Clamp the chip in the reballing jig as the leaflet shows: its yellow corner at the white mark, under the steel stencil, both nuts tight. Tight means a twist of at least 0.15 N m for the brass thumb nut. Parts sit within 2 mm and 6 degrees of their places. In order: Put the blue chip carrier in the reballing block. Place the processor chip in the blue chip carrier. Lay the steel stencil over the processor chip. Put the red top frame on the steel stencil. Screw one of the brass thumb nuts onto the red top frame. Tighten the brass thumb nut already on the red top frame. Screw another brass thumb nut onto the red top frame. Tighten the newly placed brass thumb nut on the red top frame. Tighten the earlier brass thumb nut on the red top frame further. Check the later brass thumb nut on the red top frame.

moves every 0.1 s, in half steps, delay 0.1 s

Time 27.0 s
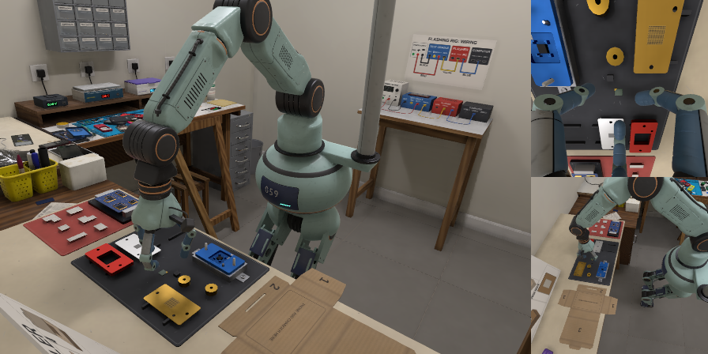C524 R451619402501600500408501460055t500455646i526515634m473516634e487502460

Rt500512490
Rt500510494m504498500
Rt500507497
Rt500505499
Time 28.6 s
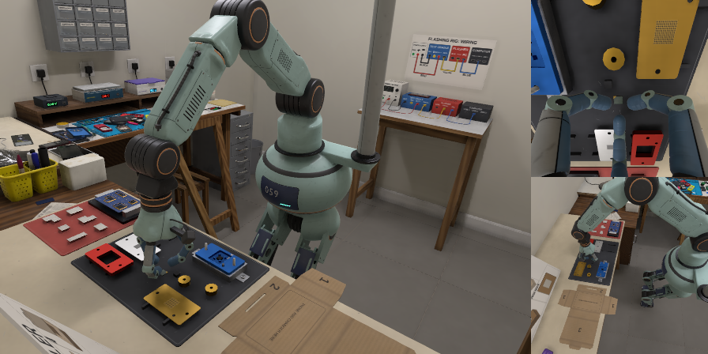C524 R451626402500600500408500460025t500479633i518510633m482510633e486506458

hold
R500504500
hold
hold
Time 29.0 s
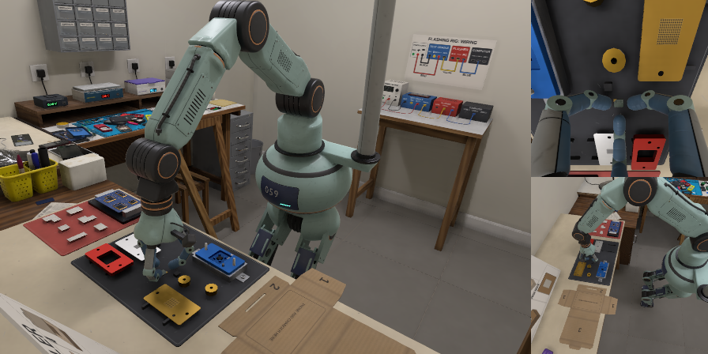C524 R451627402500600500408500460025t500479633i518510633m482510633e485507457

hold
R500502500
R500504500
R500504500
R500504500
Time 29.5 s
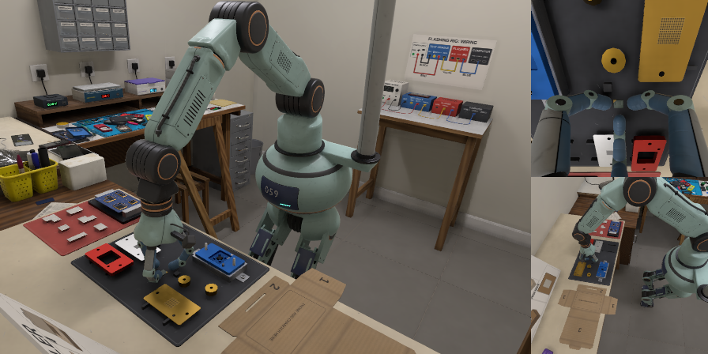C524 R451628402500600500408500460025t500479633i518510633m482510633e485507457

R502506501
hold
R500502500
hold
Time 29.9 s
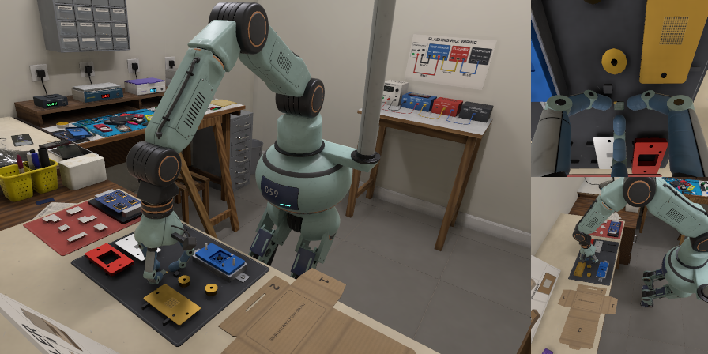C524 R452629402500600500408500460025t500479633i518510633m482510633e485507457

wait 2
R502502501
hold
R501502498
R501504498
hold
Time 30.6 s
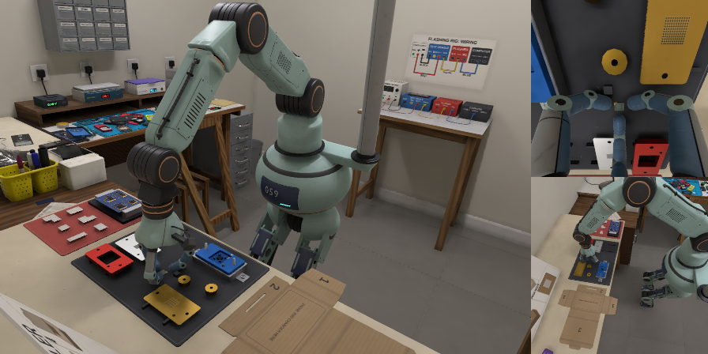C524 R452629402500600500408500460025t500479633i518510633m482510633e485508457

hold
hold
R499502502
R499504502
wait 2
Rt500505500i496498500m504498500
hold
Rt500505500i496498500m504497500
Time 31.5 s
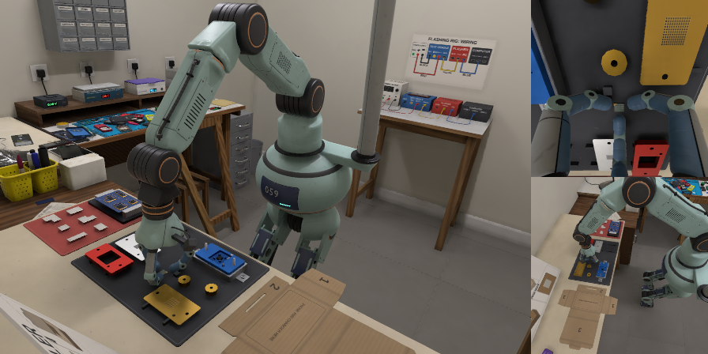C524 R452629402500600500408500460024t500480632i518510632m483510632e485508457

R498504499t500504500i496498500m504497500
Ri496498500m504498500
Rt500503500i496498500m504498500
Rt500499500i499500500m501500500
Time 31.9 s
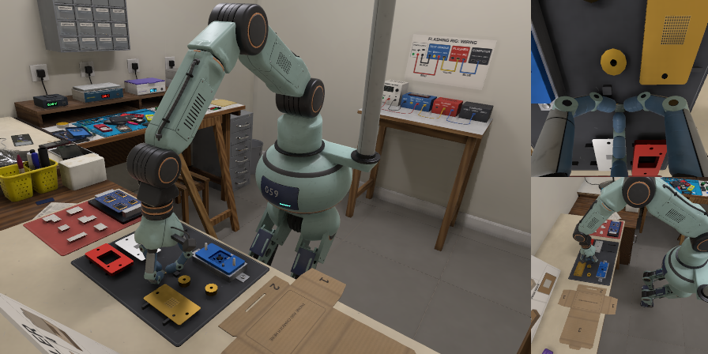C524 R452630402500600500408500460013t500486632i513507632m488507632e485508457

Rt500501499i497498498m503499498
Rt500503498i495498497m505498497
Rt500503498
hold
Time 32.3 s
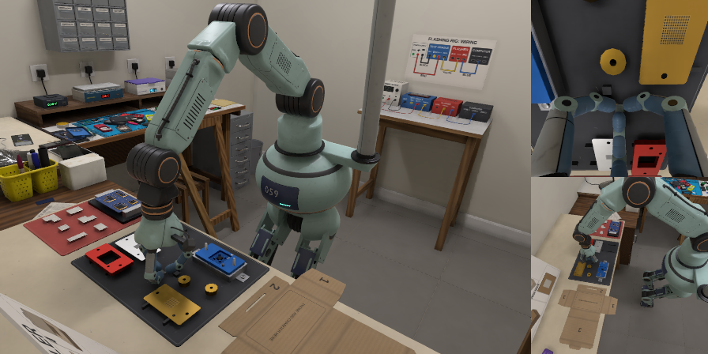C524 R451629402500600500408500460013t500486632i513507632m488507632e485508457

hold
R500500500
R500494500
R500490500
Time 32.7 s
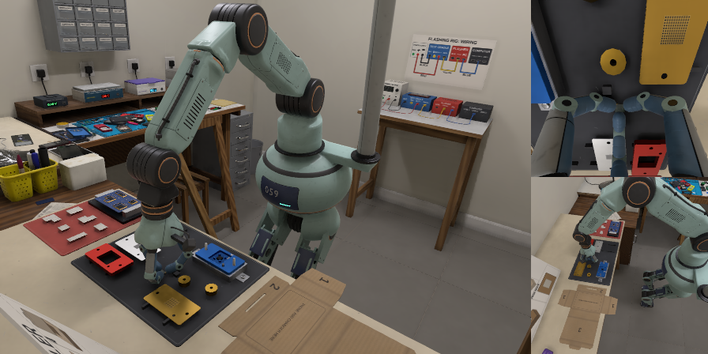C524 R451629402500600500408500460013t500486632i513507633m488507633e485508457

R500486500
R500482500
R500482500
R500482500
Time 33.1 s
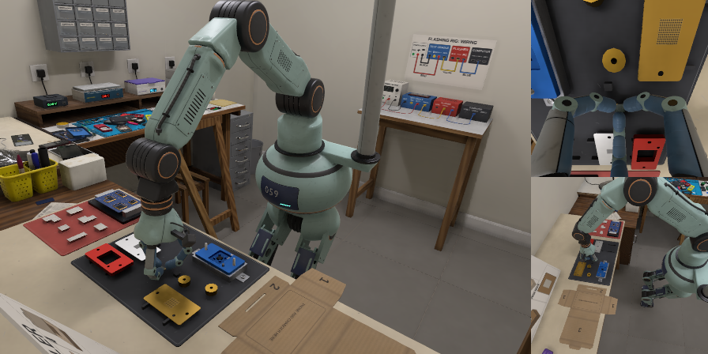C524 R452626402500600500408500460013t500486632i513507633m488507633e486506458

R500482500
R500482500
R502484501
R502490501
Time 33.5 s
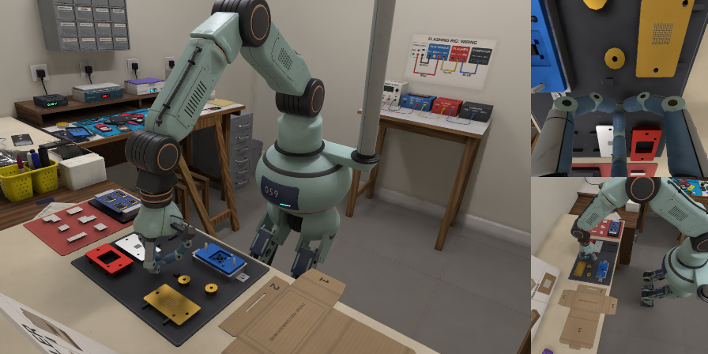C524 R452623402500600500408500460013t500486632i513507633m488507633e486504459

hold
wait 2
R499502502t500502499i496498497m504498497
R501506506t500501499
R502508508
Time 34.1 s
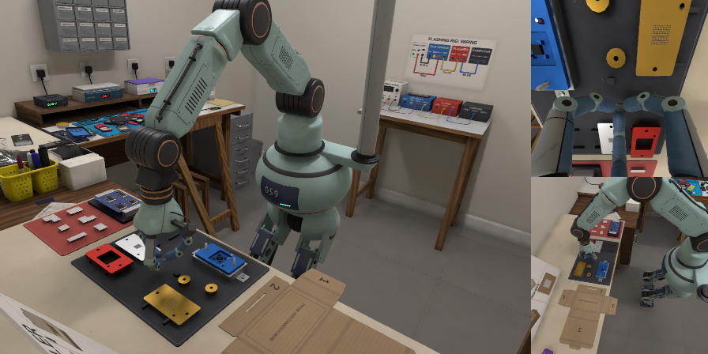C524 R452621402500600500408500460013t500486632i513507633m488507633e487503459

R502510508i497498498m503499498
R504510509i497499498
R504512509
R502510508
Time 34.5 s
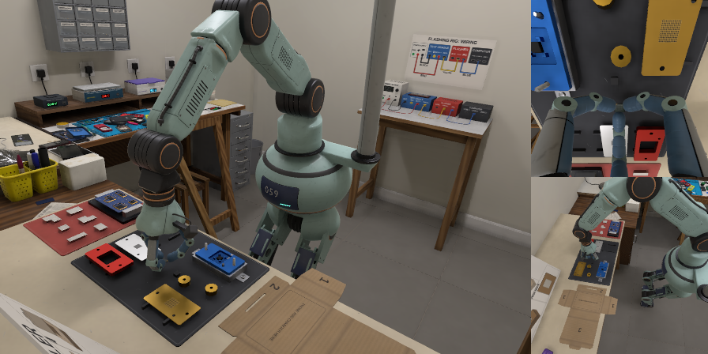C524 R452624404500600500408500460013t500486632i513507632m488506632e487503459

R504512509
R504512509
R501514506t500501500
R500514504
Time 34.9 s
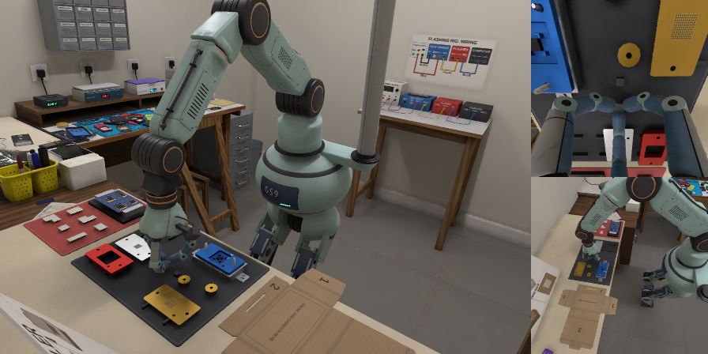C524 R453626406500600500408500460013t500486632i513507632m488506632e486503459

R501514503
R502510501
R500508500
R499506502
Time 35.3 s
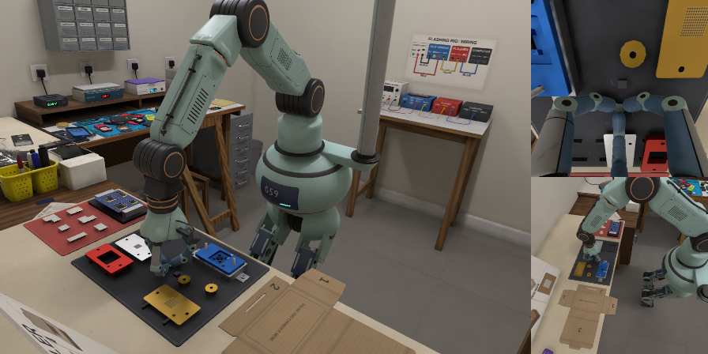C524 R453629407500600500408500460013t500485633i513507632m488506632e486504459

Ri498499499
hold
hold
Ri499500499m501499499
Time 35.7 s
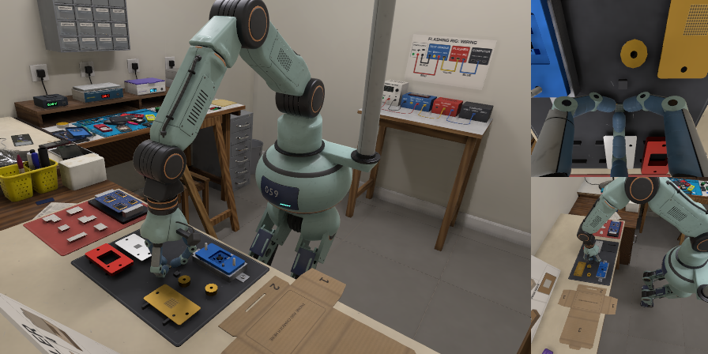C524 R453629407500600500408500460013t500486633i513507632m488506632e485505459

Rt500499500i499500500m500499500
Rt500498500i502501500m498501500
Rt500495500i504502500m496502500
Rt500495500i505503500m495503500
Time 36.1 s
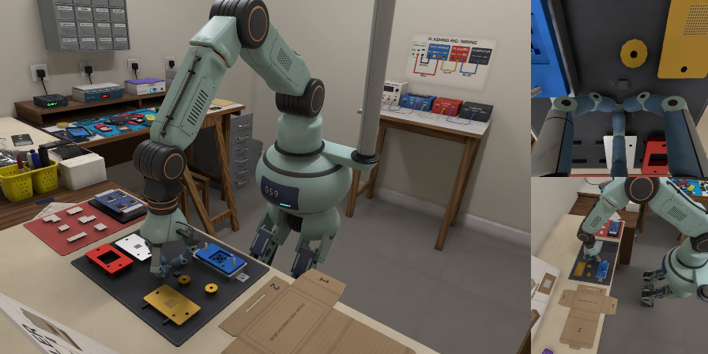C524 R453629407500600500408500460014t500485632i513507632m487506632e485505459

hold
Rt500498500
hold
hold
hold
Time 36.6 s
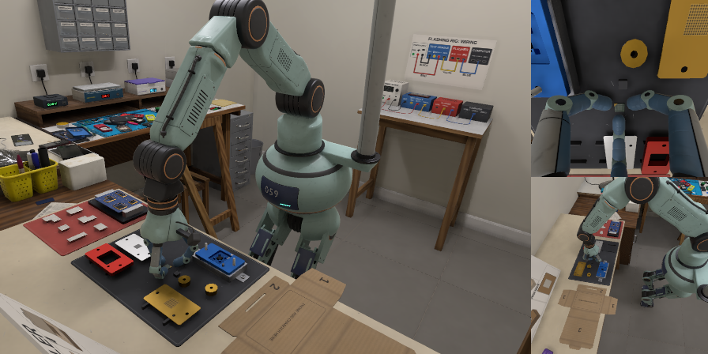C524 R453629407500600500408500460024t500480632i518510632m483509632e485505459

R498498499
R498496499
R500494500500510500500
R500496500500524500500m500501500
R500498500500532500500
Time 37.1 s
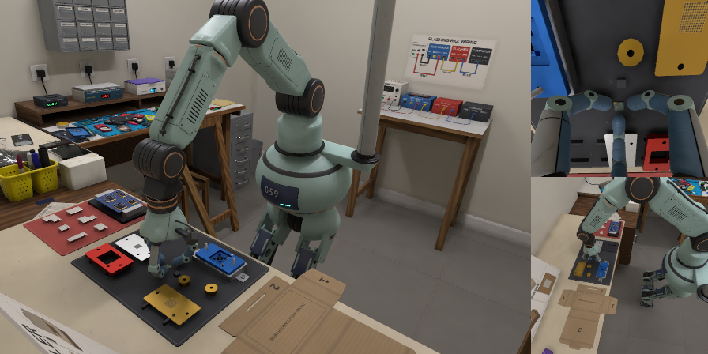C524 R453629407500600500405500468025t500480632i518510632m483509632e486504459

R501500503500534500500
R501500503500536500500
R499500502500536500500
R499502502500534500500
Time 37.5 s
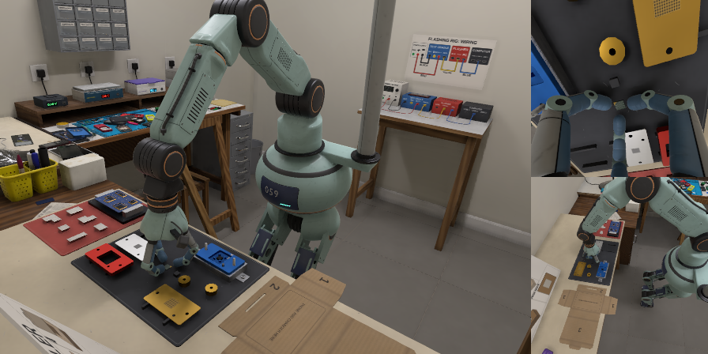C524 R453628407500600500400500491025t500479632i518510632m483510632e486504459

R499504502500528500500
R500504500500520500500
R500502500500512500500
R500500500500506500500
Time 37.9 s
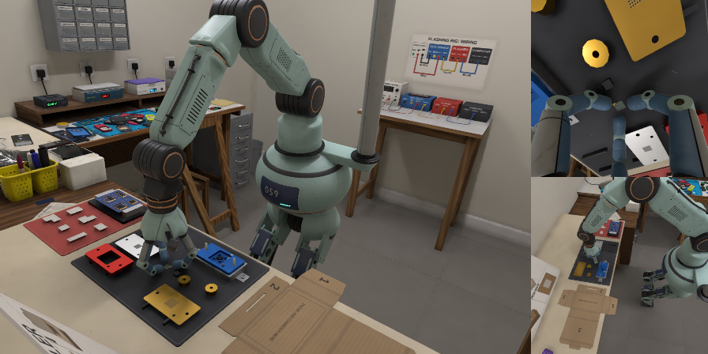C524 R453629407500600500400500510025t500479632i518510632m483510632e485504459

hold
hold
R501502498
R501504498
R500504500
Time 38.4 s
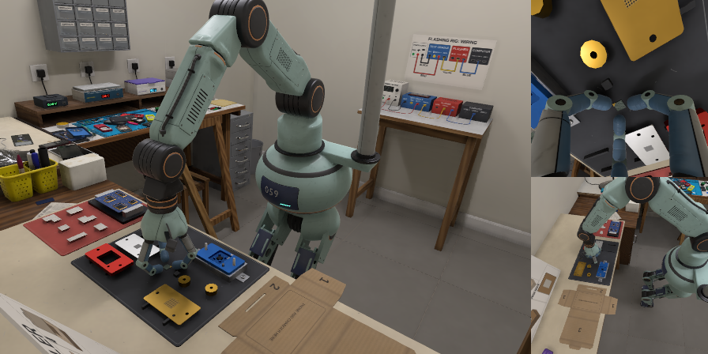C524 R453629407500600500401500511025t500479632i518510632m483510632e485505459

hold
hold
R502504501t500505500i496498500m504498500
hold
hold
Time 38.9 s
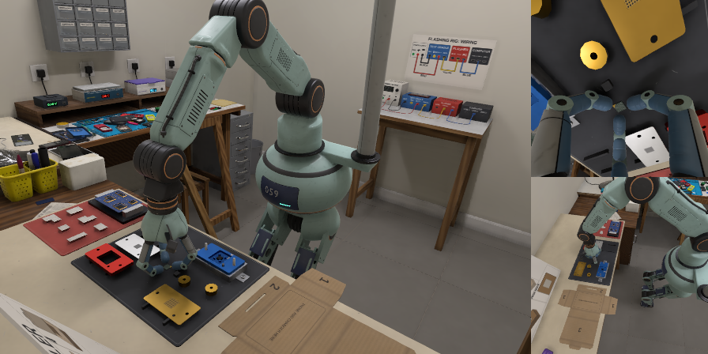C524 R453630407500600500401500511021t500482632i517509632m484509632e485505459

Rt500503501i496498501m504498501
R499502502t500503501i496498501m504498501
Rt500504500i496498500m504498500
R500504500t500504500i495498500m504497500
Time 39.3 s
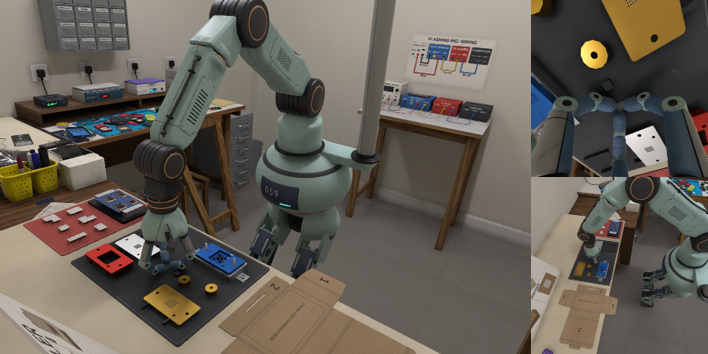C524 R453629408500600500401500511013t500486633i513507633m488507633e485505459

Rt500501498i497499498m503498498
Rt500503497i495497496m505497496
hold
hold
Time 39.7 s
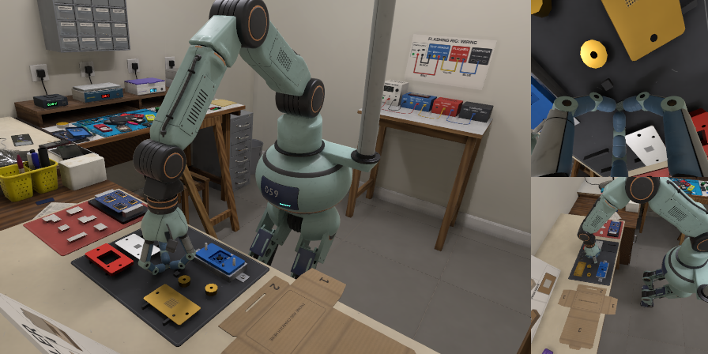C524 R453629408500600500401500511013t500486633i513507633m488507633e485505459

R500500500
R500496500
R501490498
R501484498
R500482500
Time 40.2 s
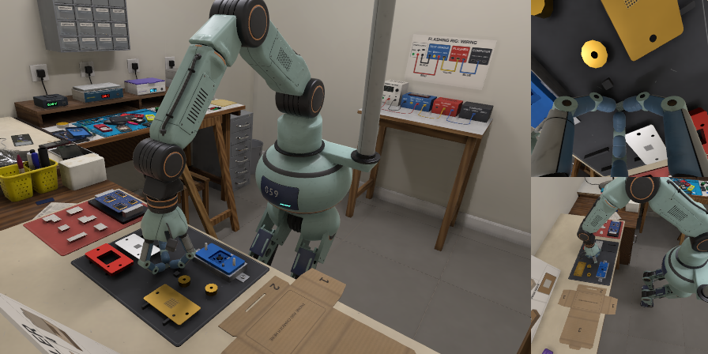C524 R453628407500600500401500511013t500486633i513507633m488507633e486504459

R502484501
R502486501
R504486500
R507484500
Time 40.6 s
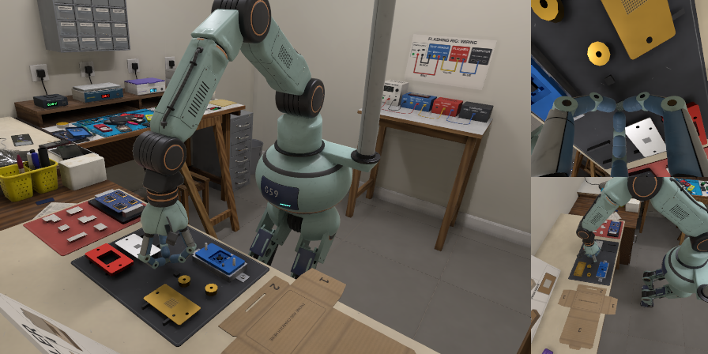C524 R453625408500600500401500511013t500486633i513507633m488507633e486502460

R510480499
R514476499
R516474501
R522480499
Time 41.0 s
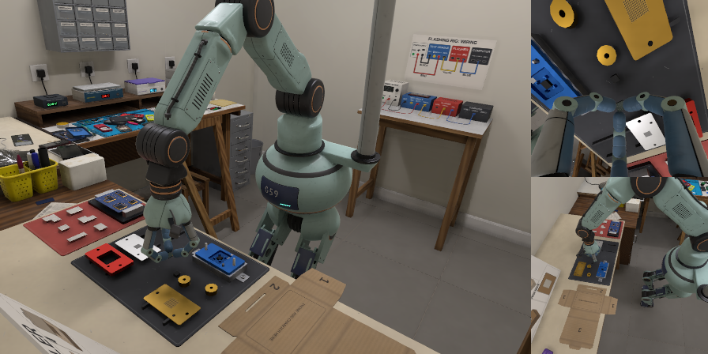C524 R455621407500600500401500511013t500486633i513507633m488507633e489499462

R527486498
R532492498
R533492499
R531492500
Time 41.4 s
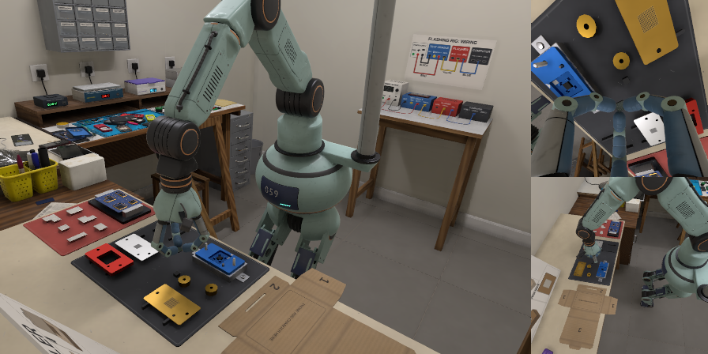C524 R461617407500600500401500511013t500486633i513507633m488507633e492495463

R532494501
R533498504
R533500504
R532500505
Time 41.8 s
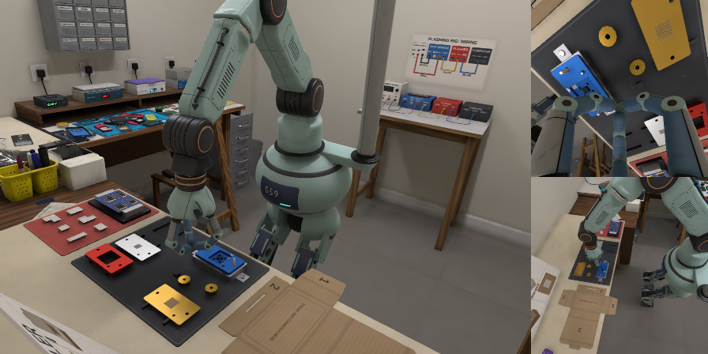C524 R468616408500600500401500511013t500486633i513507633m488507633e495492464

R534500507500502500500
R534500507
R531502507
R528508508
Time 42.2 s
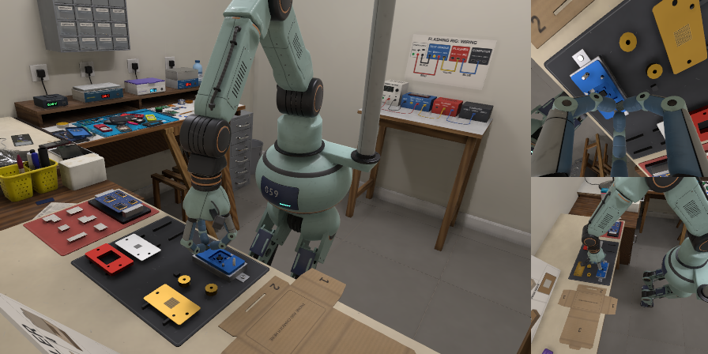C524 R475616409500600500401500512013t500486633i513507633m488507633e499490464

R525512508
R518516509
R510520506
R503518502
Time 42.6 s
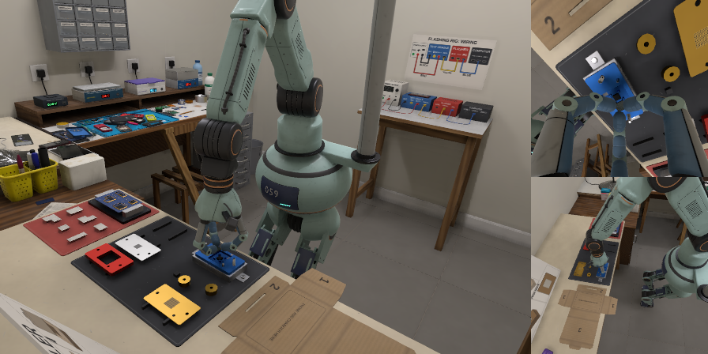C524 R481619411500600500401500512013t500486633i513507633m488507633e500490463

R500514500
hold
hold
hold
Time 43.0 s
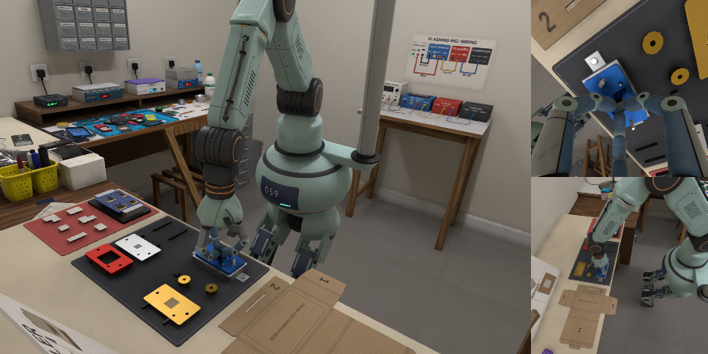C524 R481621411500600500401500512013t500486633i513507633m488507633e500491463

R502502501500502500500t500503498i495498497
R502504501i496498497m504498497
R502506501
R501506503500502500500t500502499i496498498m504498498
